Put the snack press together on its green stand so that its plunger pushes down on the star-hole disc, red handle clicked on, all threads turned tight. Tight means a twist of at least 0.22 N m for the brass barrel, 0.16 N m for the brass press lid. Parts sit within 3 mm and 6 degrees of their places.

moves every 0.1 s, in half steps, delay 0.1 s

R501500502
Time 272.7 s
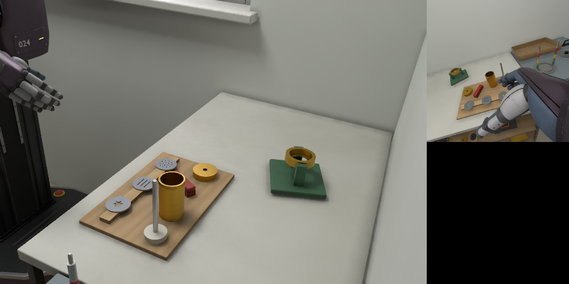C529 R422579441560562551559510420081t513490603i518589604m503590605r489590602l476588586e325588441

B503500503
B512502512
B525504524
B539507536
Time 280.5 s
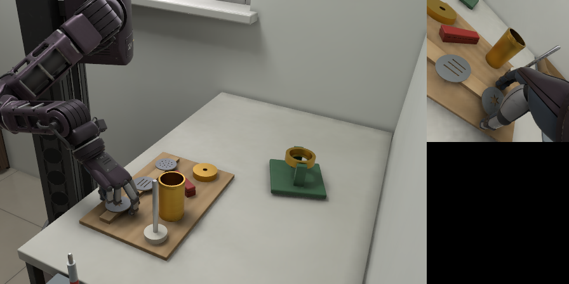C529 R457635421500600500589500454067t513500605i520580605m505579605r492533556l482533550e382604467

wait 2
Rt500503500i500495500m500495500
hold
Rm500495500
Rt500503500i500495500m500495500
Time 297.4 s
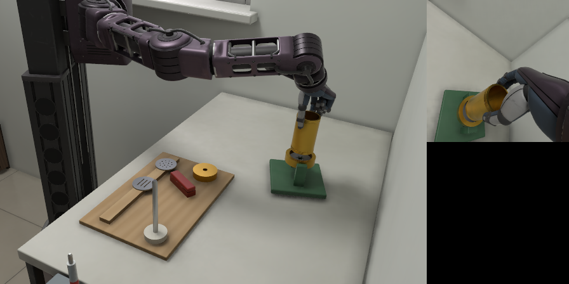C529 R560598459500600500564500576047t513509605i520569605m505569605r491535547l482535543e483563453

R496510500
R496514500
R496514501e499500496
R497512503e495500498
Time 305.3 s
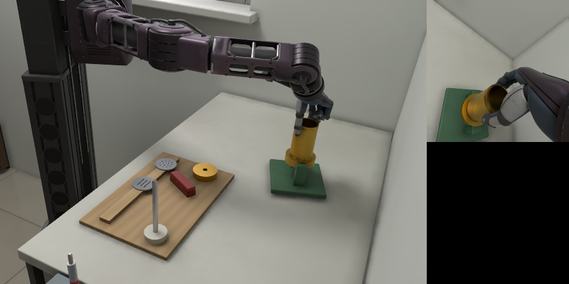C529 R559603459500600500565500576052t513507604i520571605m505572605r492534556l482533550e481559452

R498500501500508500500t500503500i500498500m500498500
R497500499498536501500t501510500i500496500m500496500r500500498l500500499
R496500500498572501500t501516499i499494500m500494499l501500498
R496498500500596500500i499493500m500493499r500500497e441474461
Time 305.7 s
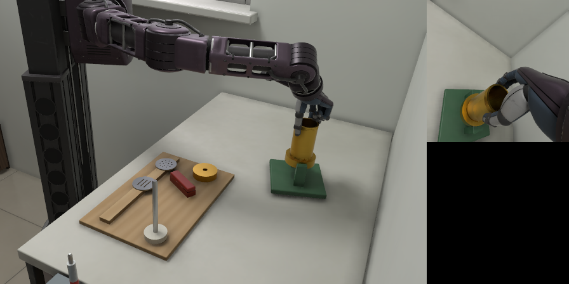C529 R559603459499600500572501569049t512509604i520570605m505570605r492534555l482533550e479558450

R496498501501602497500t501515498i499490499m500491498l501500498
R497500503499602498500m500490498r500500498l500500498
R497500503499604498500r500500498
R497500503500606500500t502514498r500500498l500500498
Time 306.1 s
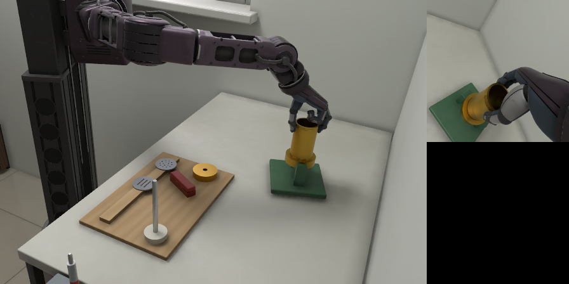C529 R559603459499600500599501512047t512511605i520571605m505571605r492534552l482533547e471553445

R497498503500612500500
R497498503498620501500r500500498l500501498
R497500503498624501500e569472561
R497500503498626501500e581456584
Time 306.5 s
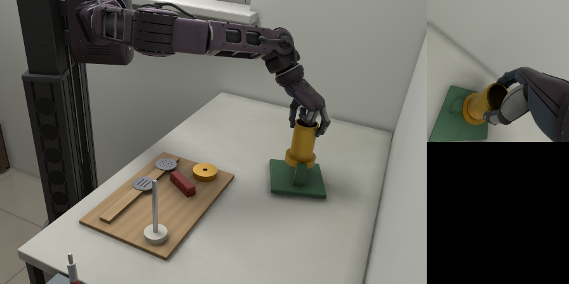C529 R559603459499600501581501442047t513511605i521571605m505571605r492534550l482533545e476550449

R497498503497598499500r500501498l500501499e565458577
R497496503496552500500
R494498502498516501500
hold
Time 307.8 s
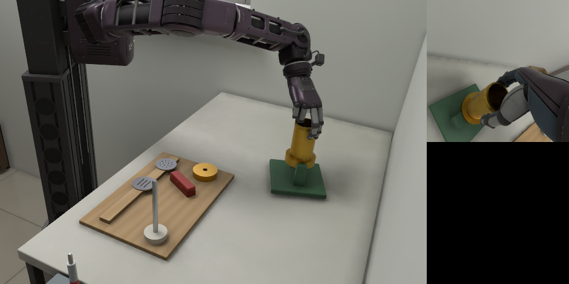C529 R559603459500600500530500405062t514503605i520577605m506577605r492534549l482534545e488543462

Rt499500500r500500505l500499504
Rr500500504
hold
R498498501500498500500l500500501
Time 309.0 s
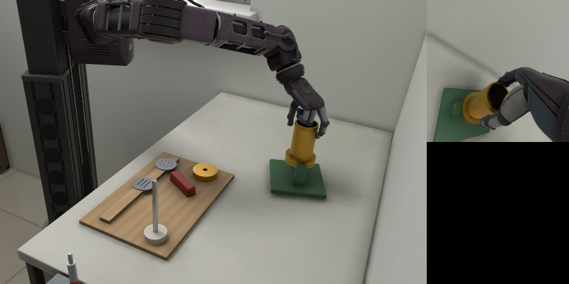C529 R559603459499600500582501442062t513502605i520576605m506577605r492534555l482533550e478545452

R500498500501396497500
R500496500499430496500
R500498500499468498500
R499498503500492500500
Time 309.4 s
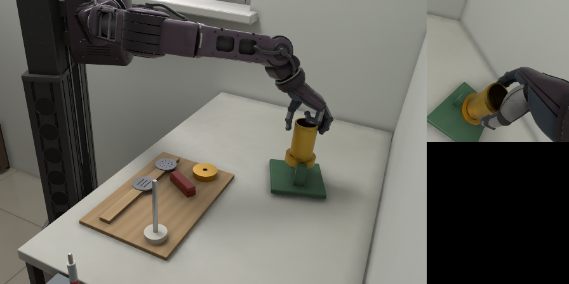C529 R559603459500600500600500498062t513502605i520576605m506577605r492534555l482533550e471550445

hold
hold
R499502503t500504500i500495500m500495500
R499504503500502500500
R499506503t500504500i500495500m500495500
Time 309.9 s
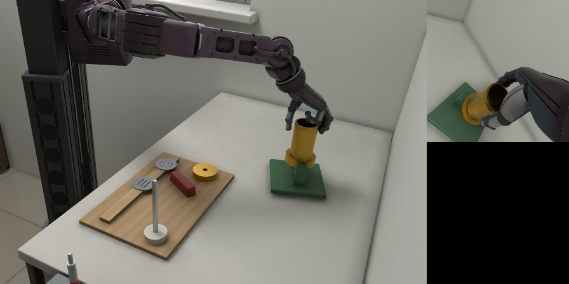C529 R559603459500600500600500499060t513503605i520575605m506576605r492534555l482533550e471550445

R499504503500504500500t500504500i500495500m500495500
R499502503500504500500t500504500i501500500m499500500
R499500503500504500500t500504500i500501500
R498500501500506500500t500504500m500501500
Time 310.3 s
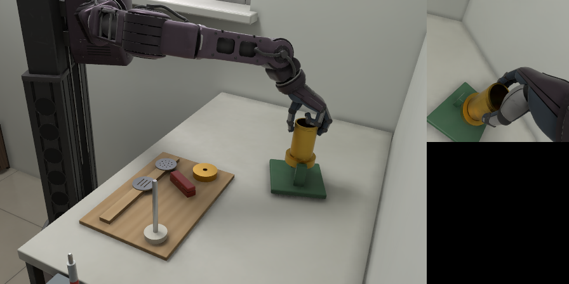C529 R559604459500600500600500497051t513508605i520571605m505572605r492534555l482533550e471550445

R498500501500514500500t500504500i499497500m500497500
R499500503500546500500t501514499i499491500m500491499r500500498l500500498
R499498503500578500500t502524496i499486499m500487498
R499498503499568498500t502526494i499486498m500487497r500500497
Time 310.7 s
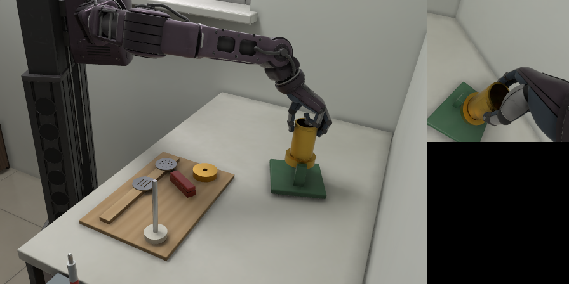C529 R559604459500600500599500484049t512510605i520571605m505571605r492534555l482533550e472550446

R499498503497534499500t503527494i499484498m500485497l501500498
Rr500500498
Rr500500498l501500498
R499498503500500500500t504527493r500500498l500500498
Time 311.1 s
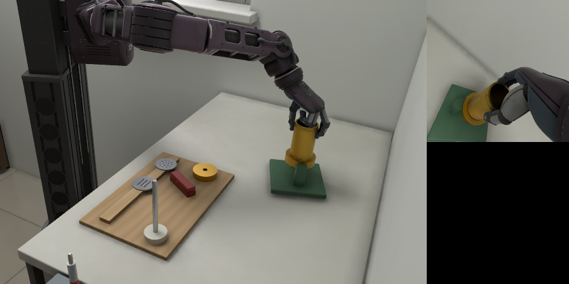C529 R559604459500600500589500455046t512511605i521570605m505570605r492534552l483533547e474548448

R499498503500522500500t503524494i498487498m500488497r500500498
R499498503500564500500t503522496i498488499r500500498l500500498
R499498503500582500500t503520497m500489498r500500498l500501498
R499498503499556498500t502519497i499489499m500490498r500501498
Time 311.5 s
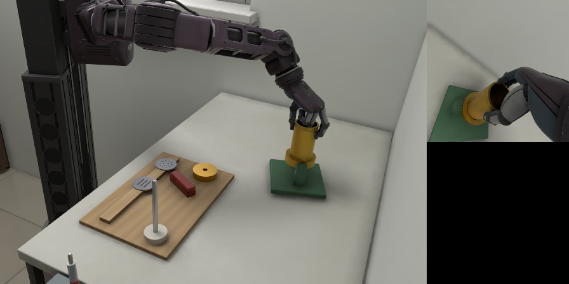C529 R559604459500600500581500441047t513511604i520570605m505570605r492534550l483533545e477548450

R497498503m500491498
R497498503500504500500t503518497i499490499l500501499
Rr499501499
hold
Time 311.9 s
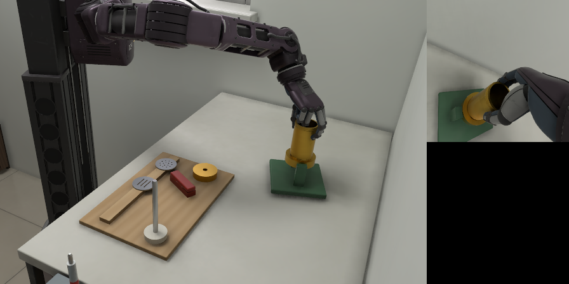C529 R559604459500600500564500423047t513511604i520570605m505570605r492534548l482534543e481547453

R499498503500504500500l500501500
R499498503500538500500r500501499e525492525
R497498503500574500500t502519497e551474557
R498498505498568501500
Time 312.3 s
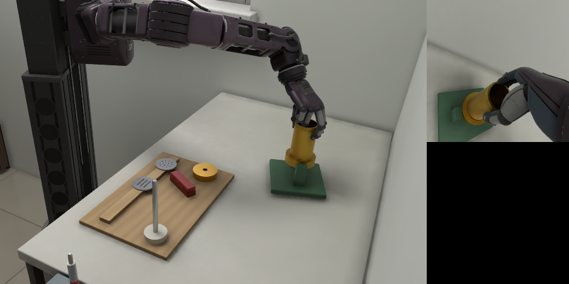C529 R559604459500600500557500418047t513510604i520570605m505570605r491535547l482535543e483547455

hold
R497498503500508500500
R496496501
hold
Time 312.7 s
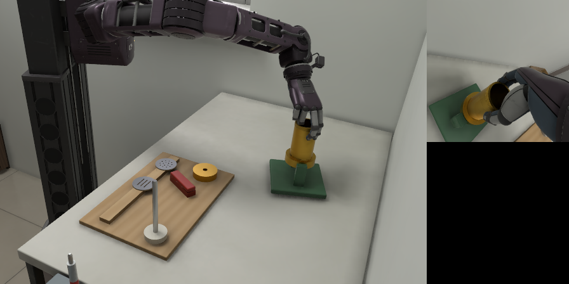C529 R559605459500600500530500405047t513511604i520570605m505570605r492536547l482535543e488544462

Rt501510499i499494500m500495499
Rt500501500i500499500m500499500
Rt500498500i500502500m500502500
Rt500496500i500504500m500504500
Rt500491500i500507500m500507500r500500501l500500501
Rr500499503l500498502
Rt500496500i500501500m500502500l501498505
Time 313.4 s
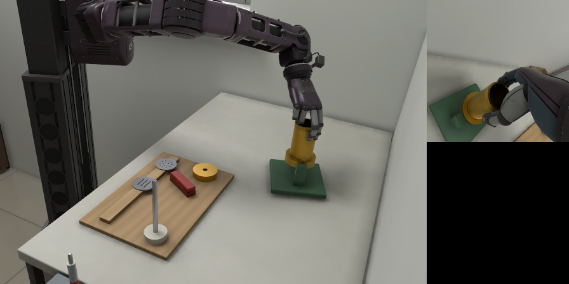C529 R559604459500600500530500405056t513506605i520575605m505575605r492536547l482535543e488544462

Rr500499505l500499503
Rl500500502
Rr500500503l500500501
Rl500500501
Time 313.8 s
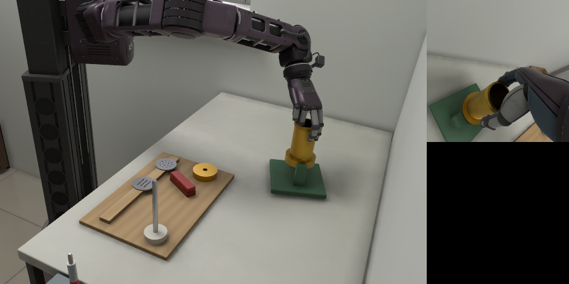C529 R559604459500600500530500405062t513502605i520576605m505577605r492534552l482533547e488544462

R498498501500496500500r500500502l500500501
R498500501500492500500l500500501
R498498501499488498500l500500501
R499498503499470498500l501500501e479492480
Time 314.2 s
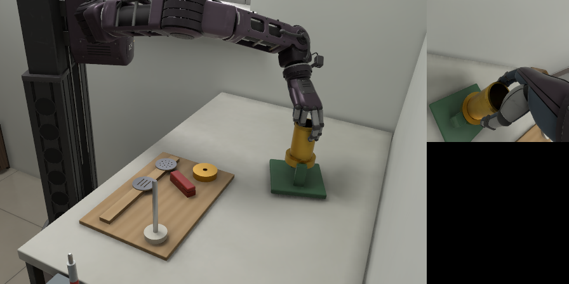C529 R559604459500600500533500406062t513502605i520576605m505577605r492534554l481533548e488544462

R499498503500432500500r500499501
R497500503501400502500l501500501e438516436
R496500501500386500500e428542427
R497498499502384499500
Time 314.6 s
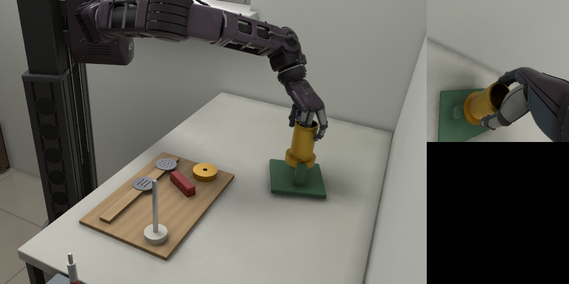C529 R559605459499600500573501432062t513502605i520576605m505577605r492534556l482533549e481544454

R497496499502388499500
R500496500501402497500
R501496502500442496500
R501498502499476498500
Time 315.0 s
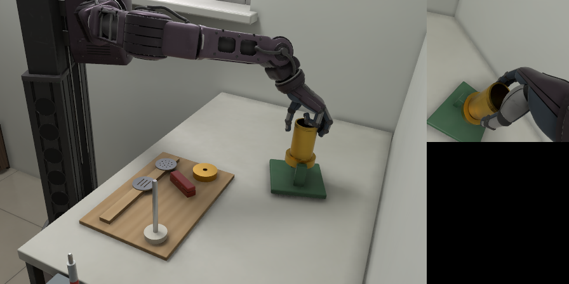C529 R559604459500600500600500494062t513502605i520576605m505577605r492533556l482533550e471551446

hold
hold
hold
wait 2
R498500501
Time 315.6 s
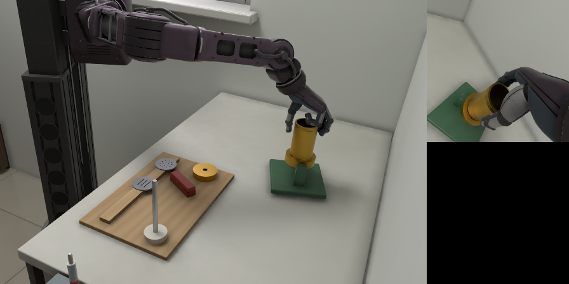C529 R559604459500600500600500499062t513502605i520576605m505577605r492533556l482533550e471552445

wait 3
Rt500505500i500495500m500495500
R499498503500502500500
R499498503500504500500t500505500m500495500
R500498504500504500500t500504500i500495500m500495500
R499498503500506500500t500504500i500495500m500495500
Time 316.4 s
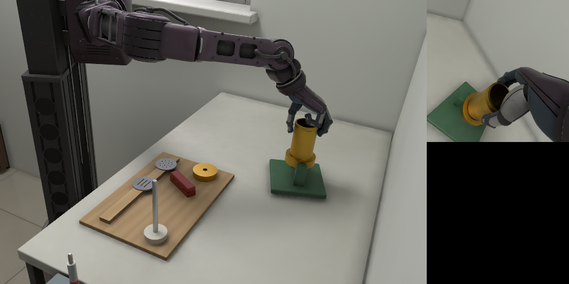C529 R560604459500600500600500498053t513506605i520572605m505572605r492533556l482533550e471552445

R499498503500514500500t500504500i500495500m500499500
R497498503500546500500t500505500i499498500m500498500
R497498503500578500500t501513499i499495500m500494499r500500498l500500499
R498498501499570498500t502520497i498490499m500489498l500500498
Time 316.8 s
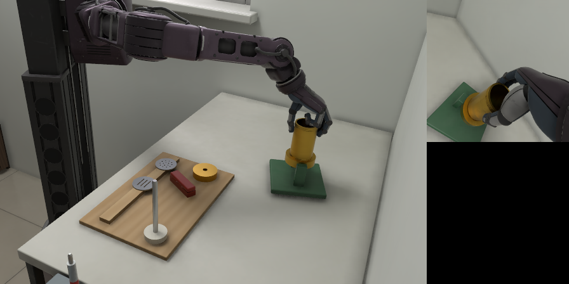C529 R560605459499600500599501485050t512508605i521570606m505571606r492533556l482533550e472551446

R498498501499536498500t503520497i499489499r500500497
Rt503521496i499487498m500487497l501500498
Rr500500498l501500498
Rr500500498
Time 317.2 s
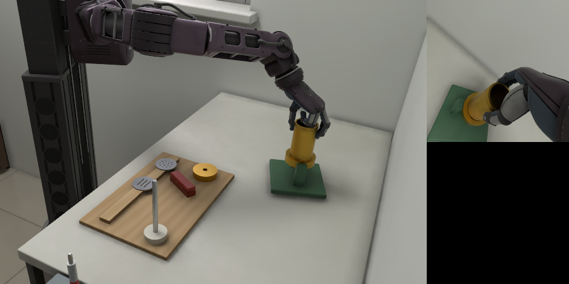C529 R560605459500600500590500456047t512510604i521569605m505570605r492533553l482533547e474550448

R497498503498518501500i498489499r500500498l500500498
R497498503498560501500
R499498503500584500500m499489498r500500498l500500498
R499496503499562498500
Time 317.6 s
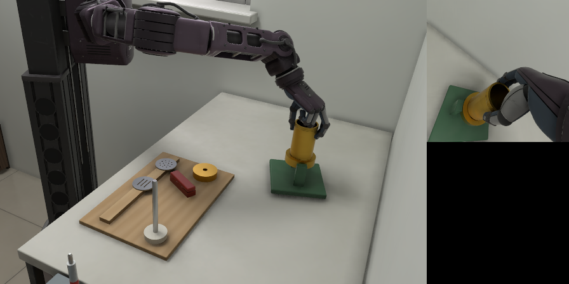C529 R560605459500600500582500443047t513510604i521569605m506569605r492533551l482533545e477550449

hold
Rr500501498l500501499
hold
hold
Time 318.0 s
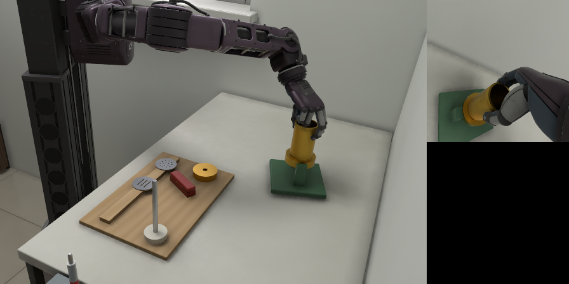C529 R560605459500600500564500423047t513510604i520569605m504569605r492533549l482534544e481549453

hold
hold
R496496501r499501499l500501499
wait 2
R497496503501544502500e528476534
R496496501501580502500i498488499r500501500e554458567
R499494503498570501500
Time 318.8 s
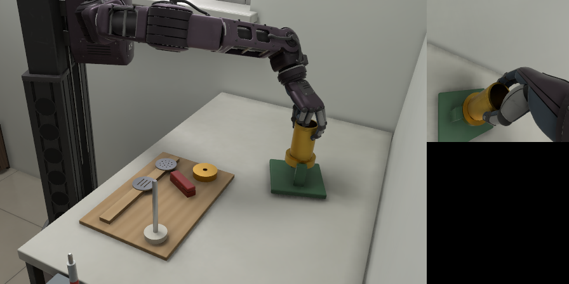C529 R560605459500600501558501418047t514510604i520570605m505569605r491535547l482535542e482548455

R497494503497532499500
hold
hold
R496496501500500500500t499521496m501489497r500501500
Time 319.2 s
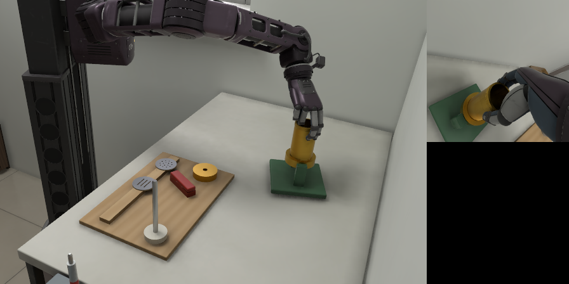C529 R560605459500600500530500405047t514510604i520570606m504569605r491536547l482535542e488544462

Rt499511499i499494500m501494499
Rt500499500i500499500m499500500r500499500
Rt500498500i500502500m499502500r500499500
Rt500496500i500504500m499504500
R499496503t499492500i500508500m500508500r500500501l500499501
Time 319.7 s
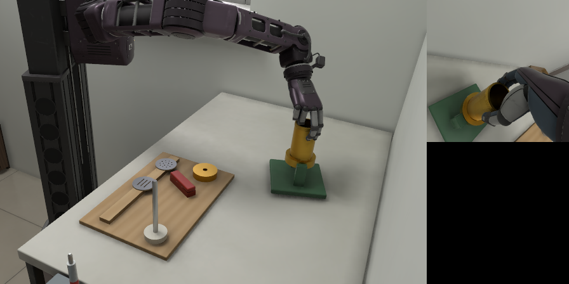C529 R560604459500600500530500405050t514508604i520571606m504570606r492535547l482535542e488544462

Rt499493500m501505500r500498503l500498504
Rt499496500i500502500r500499505l500499503
Rt499500500l501498503
Rr500500502l501499504
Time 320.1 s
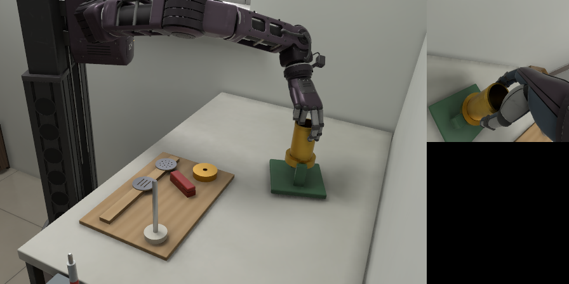C529 R560604459500600500530500405064t513501604i520578606m505577606r492534550l482534545e488544462

Rr500500502
R496498501500498500500
R496498501500496500500r500500502
R498498501500492500500r500500502l500500501
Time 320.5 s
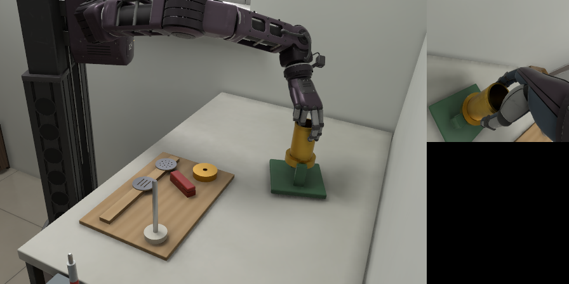C529 R560604459500600500530500405062t513502604i520577606m505577606r492534553l482533549e488544462

R499498503500488500500
R499498503500466500500e479492480
R499498503500428500500
R496498501500398500500e435516433
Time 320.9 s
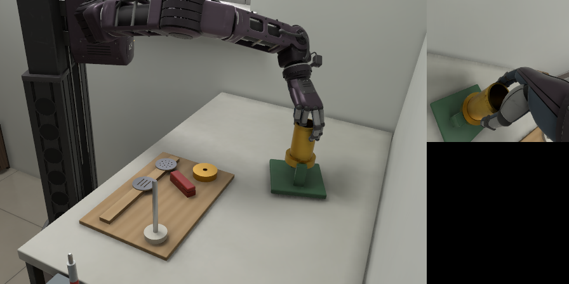C529 R560604459499600500540500408062t513502604i520577606m505577606r492534555l482533550e487543460

R494500502502384499500e427546426
R496498501502386499500
R498498501499388498500
R500496500499406496500
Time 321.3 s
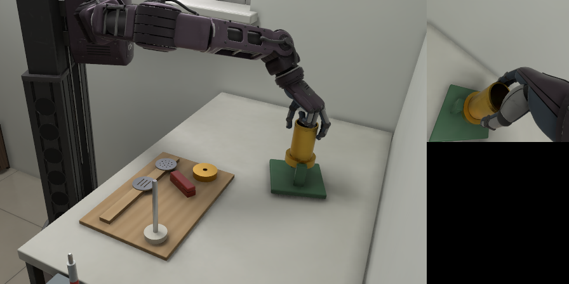C529 R559605459499600500590501457062t512502604i520577606m505577606r492534555l482533550e475549448

R500496500501444497500
hold
hold
hold
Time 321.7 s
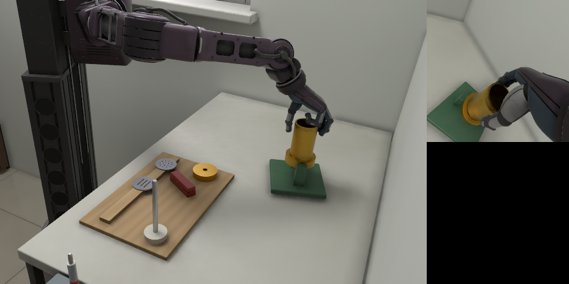C529 R559604459500600500600500499062t512502604i520577606m505577606r492534555l482533550e471552445

hold
hold
R499502503
hold
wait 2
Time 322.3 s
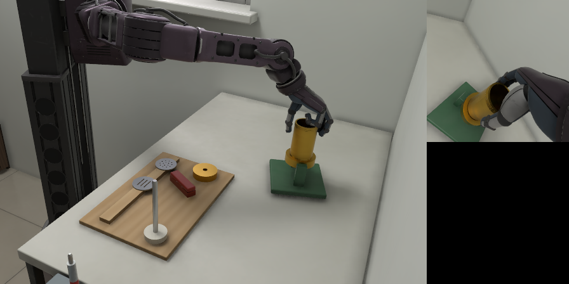C529 R559604459500600500600500499062t512502604i520577606m505577606r492534555l482533550e471552445

Rt500505500i500497500m500495500
R499498503500502500500
Rt500505500i500497500m500495500
R499498503500502500500t500505500i500497500m500495500
R499498503498504501500t500505500i500497500m500495500
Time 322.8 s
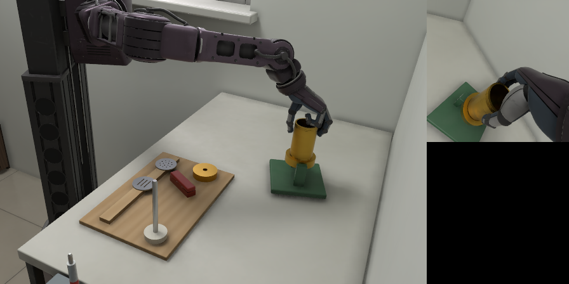C529 R560604459500600500600500498054t513506604i520574606m505572606r492534555l482533550e471552445

R499498503498506501500i500497500m500500499
R499498503500506500500t500499500i500497500
R498498501499512498500i500496500
R498498501500546500500
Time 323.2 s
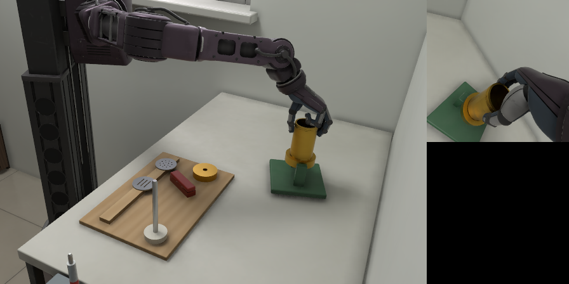C529 R560604459499600500600501495051t512508604i520571606m505571605r492534555l482533550e471552445

R496498501500578500500t501508500i499498500m500497500
R499498503499570498500t501517498i499494499m500493499r500500498l500500498
Rt502523497i499491499m500489499l501500498
Rt502521497i499490499r500500498
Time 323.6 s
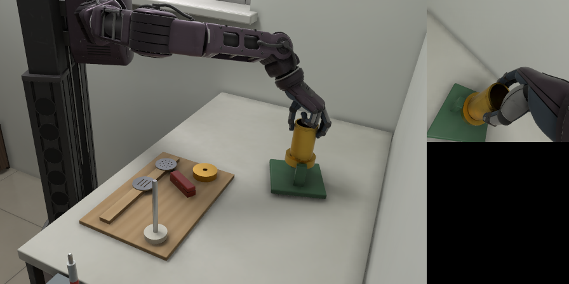C529 R560604459500600500591500459048t512510605i520570606m505571605r492534555l482533550e474550447

Rt502522496i499489499m500488498r500500498l501501498
Rr500500498
R498498501500522500500r500500498l500500498
R498498501500566500500r500500498l500500498
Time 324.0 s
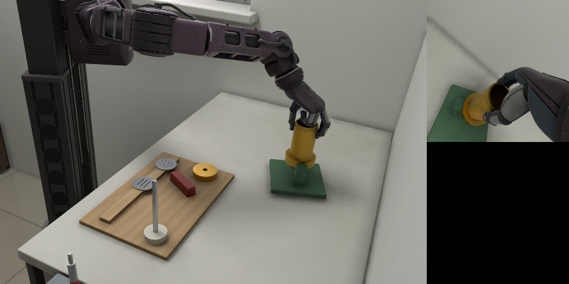C529 R560605459500600500590500456047t513510605i520569605m505570605r492534552l483533547e474550448

R498498501500582500500
R498498501500556500500r500500498l500500498
R498498501500522500500
hold
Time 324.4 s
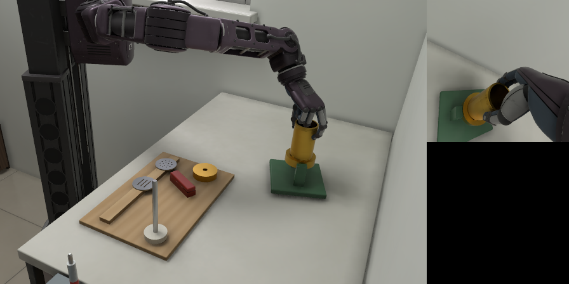C529 R560605459500600500565500424047t513510605i521569605m505570605r492534550l482533545e481549453

Rr500501498l500501499
R496498501500504500500
R496500501500538500500e526480528
R496500501500574500500e550458562
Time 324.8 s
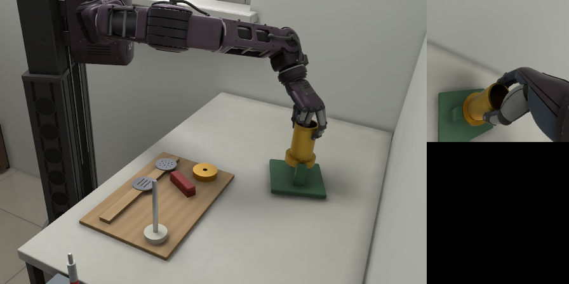C529 R560605459500600500563500422047t513510605i521569605m505570605r492534548l482534543e481549453

R499498503498568501500
Rt500522496r499501499l500501499
R496498501500508500500
hold
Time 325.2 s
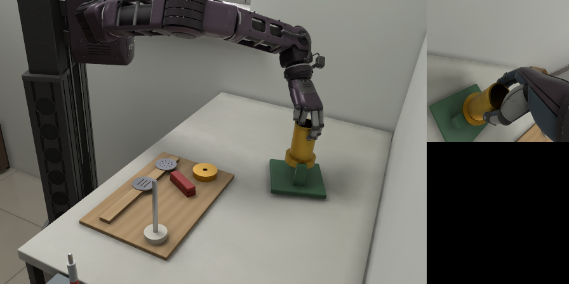C529 R560605459500600500530500405047t512510604i521569605m505570605r492535547l482534543e488544462

hold
Rt500512499i499494500m500494499
Rt500501500i500499500m500499500
Rt500498500i500502500m500502500
Rt500496500i500504500m500504500
Rt500492500i500508500m500508500r500500501l500500501
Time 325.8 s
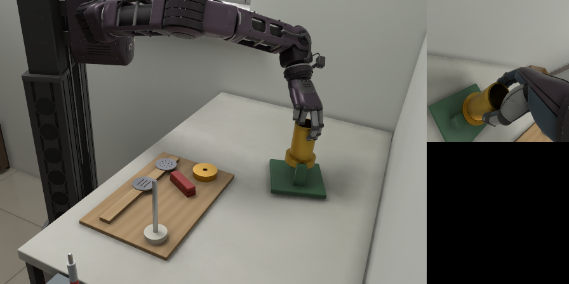C529 R560605459500600500530500405051t513508605i521571606m505571605r491535547l482535542e488544462

R498498501i499507500m500506500r500499505l501498502
Rt500496500i499503500m500502500r500499504l500499504
Rr501498504l501499505
Rt500501500r500499504l500499504
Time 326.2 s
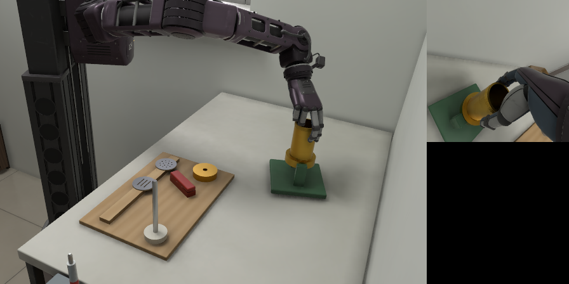C529 R559605459500600500530500405064t513501605i520577606m505577605r491534551l482534545e488544462

Rr500500504l501499503
hold
R499498503500496500500l500500501
R499498503500492500500r500500501l500500501e495492498
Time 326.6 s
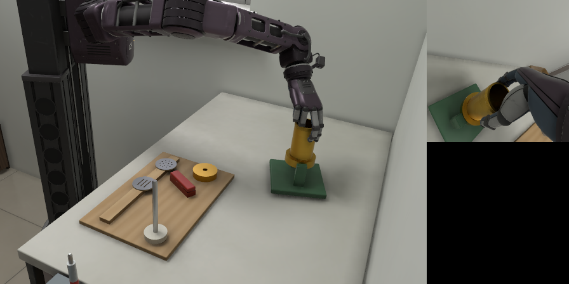C529 R560605459500600500530500405062t513502605i520577606m505577605r491534555l482533549e488544462

R499498503500488500500
R498498501499468498500
R498498501500432500500
R496500501500400500500e433524430
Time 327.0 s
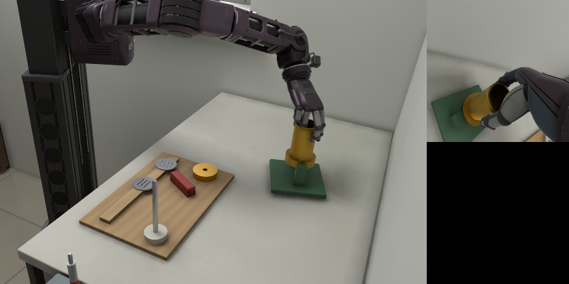C529 R560605459500600500545500411062t513502605i520577606m505577605r492534555l482533550e487543461

R497498503500384500500e428542427
R497498503500382500500
R498496501502388499500
R499498503502394499500
